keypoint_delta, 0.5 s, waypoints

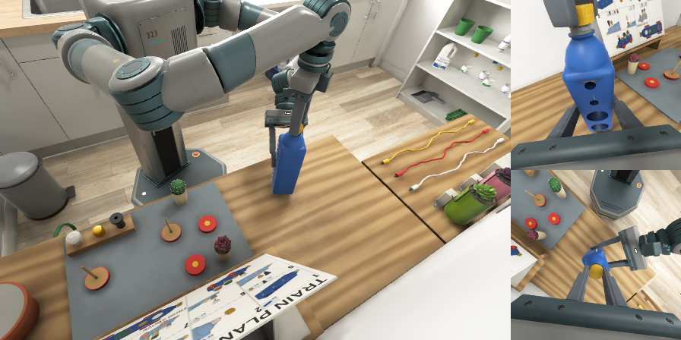R 138 427 506, 1 100 1, 46 -1 89, 32. L 138 589 517, 4 57 -82, -100 0 -5, 70. Base. Camera 1506, 5 77 63, 100 -7 0

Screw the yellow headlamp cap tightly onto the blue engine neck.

R500500501483501534516501463 L500499500510499501490500500 B500500500
